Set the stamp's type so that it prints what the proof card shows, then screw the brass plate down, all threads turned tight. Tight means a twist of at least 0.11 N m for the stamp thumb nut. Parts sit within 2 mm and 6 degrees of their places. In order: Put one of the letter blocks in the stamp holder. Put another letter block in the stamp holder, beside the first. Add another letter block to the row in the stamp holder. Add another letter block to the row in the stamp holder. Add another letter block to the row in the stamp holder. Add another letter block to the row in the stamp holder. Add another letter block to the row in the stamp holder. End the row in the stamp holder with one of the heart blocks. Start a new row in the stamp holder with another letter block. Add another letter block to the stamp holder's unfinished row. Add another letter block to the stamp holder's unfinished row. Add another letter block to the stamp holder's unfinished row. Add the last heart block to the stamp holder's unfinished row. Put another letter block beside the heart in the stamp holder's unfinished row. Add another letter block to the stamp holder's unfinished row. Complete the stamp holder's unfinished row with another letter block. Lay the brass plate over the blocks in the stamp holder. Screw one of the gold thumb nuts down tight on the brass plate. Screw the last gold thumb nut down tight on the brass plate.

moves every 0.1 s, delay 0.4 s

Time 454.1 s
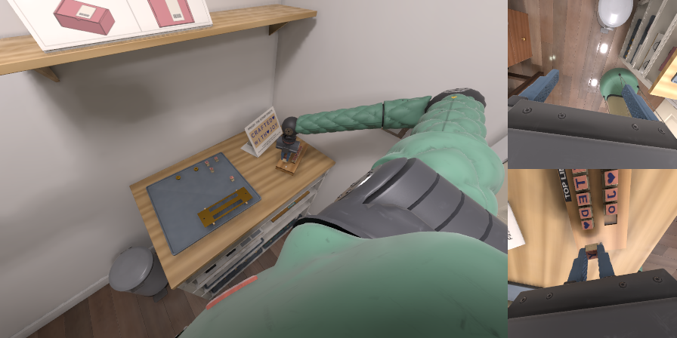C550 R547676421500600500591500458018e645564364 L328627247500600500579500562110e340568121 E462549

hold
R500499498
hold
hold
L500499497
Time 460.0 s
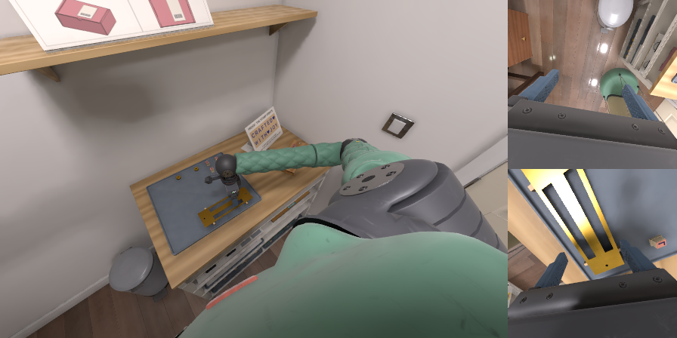C550 R473679362500600500459500591092e599621376 L329627247500600500579500562110e341568121 E462549

hold
R502500500
hold
hold
hold
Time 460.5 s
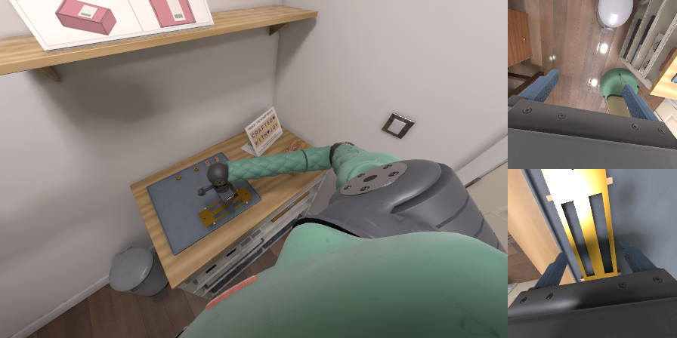C550 R468684358500600500441500581092e592625377 L329627247500600500579500562110e341568121 E462549

hold
hold
R502499500
R502499501
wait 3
R501501499
R501503499
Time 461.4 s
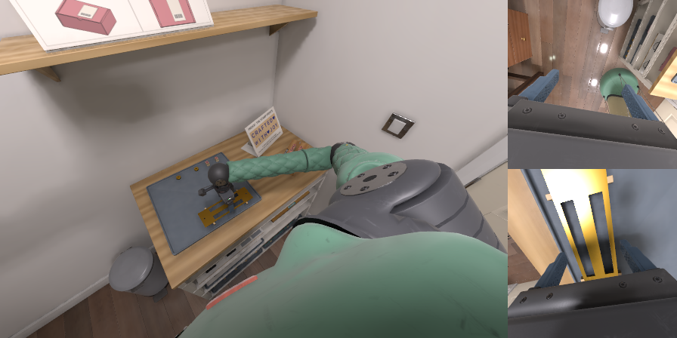C550 R468685358500600500441500581092e593625377 L329627247500600500579500562110e341568121 E462549

R501506499
R501508500
R501510500
R501510500
R501507500
R501503500
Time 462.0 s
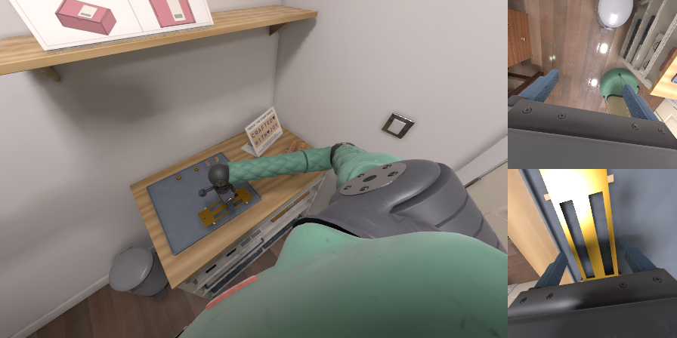C550 R468686358500600500441500581092e593626376 L329627247500600500579500562110e341568121 E462549

R501501499
R501500499500500500478
hold
hold
hold
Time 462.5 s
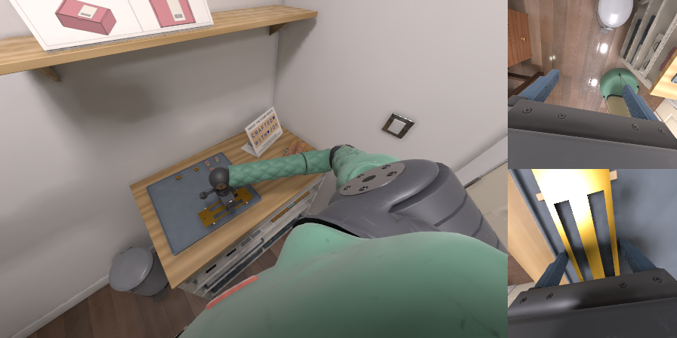C550 R468691358500600500441500581092e593627375 L329627247500600500579500562110e341568121 E462549

hold
hold
R501495500
R502490500
R501479500
R502470500
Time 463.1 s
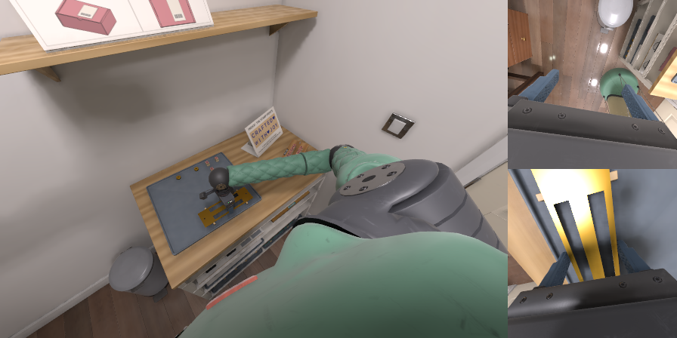C550 R468691358500600500441500581082e592627375 L329627247500600500579500562110e341568121 E462549

R504470502
R507476505
R513486512500499500500
R521494518500498500500
R530497526500498500500
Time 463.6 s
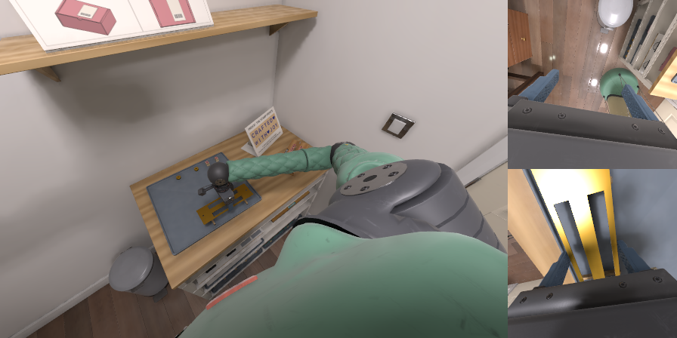C550 R468682358500600500441500581082e593625377 L329627247500600500579500562110e341568121 E462549

R536498532500497500500
R539498534500496500500
R539499533500495500500
R539498534500494500500
R538498535500494500500
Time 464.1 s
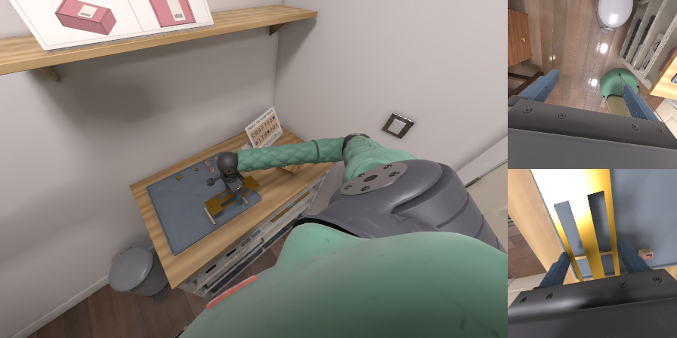C550 R479677367500600500439500579082e602616378 L329627247500600500579500562110e341568121 E462549

R539498535500495500500
R539499534500495500500
R539499534501494500500
R539498534501493500500
R539497534500494500500
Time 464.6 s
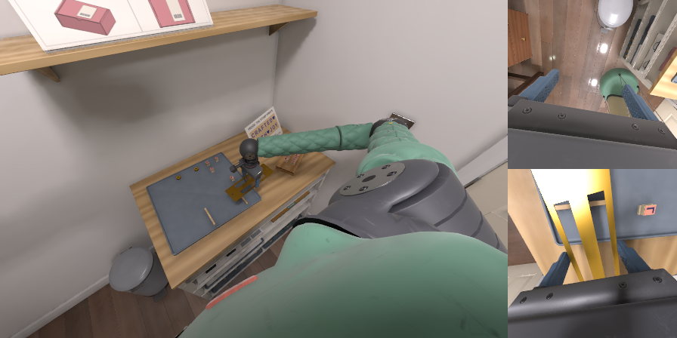C550 R499677386500600500431500572082e621598376 L328627247500600500579500562110e340568121 E462549

R539498534500495500500
R539498534501494500500
R539498534501494500500
R538498534500494500500
R539498534500494500500
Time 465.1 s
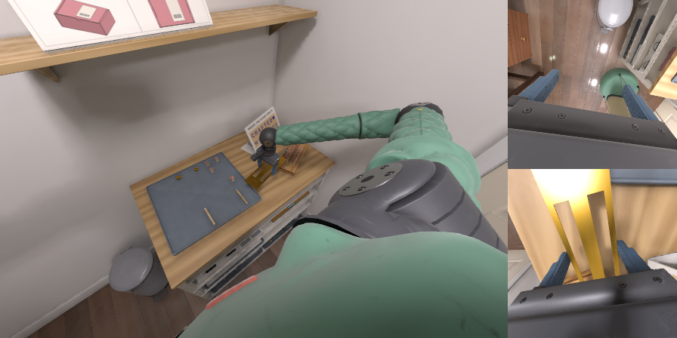C550 R520677405500600500423500564082e633581372 L328627247500600500579500562110e340568121 E462549

R539498534500495499500
R538498533501495499500
R538497533501496500500
R534498530500497500500
R528500524500498500500
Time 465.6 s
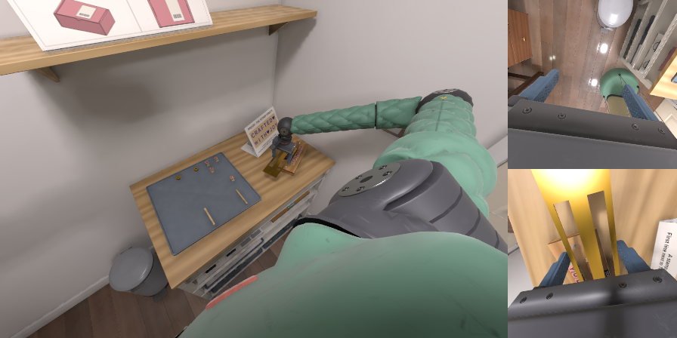C550 R541677424500600500416500555082e640569368 L328627247500600500579500562110e340568121 E462549

R521503517501498500500
R513505511
R506506504
R502503500
R500500499
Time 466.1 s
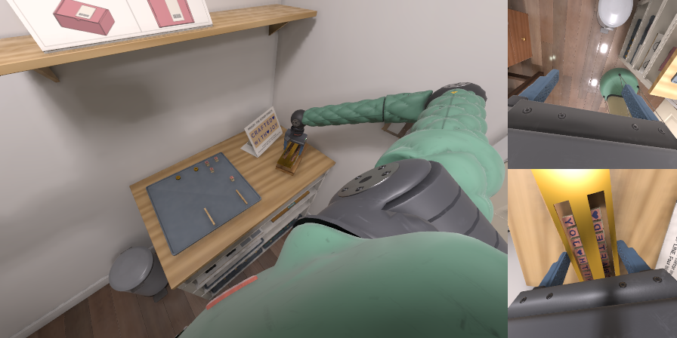C550 R558678439500600500413500549082e643564366 L328627247500600500579500562110e340568121 E462549

hold
R500498499
hold
hold
hold
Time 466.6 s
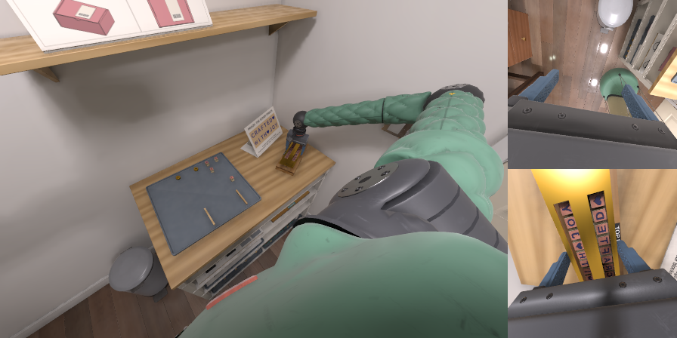C550 R561681442500600500412500548082e642565366 L328627247500600500579500562110e340568121 E462549

hold
R499497498
hold
R499497498
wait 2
R500497499
R500498499
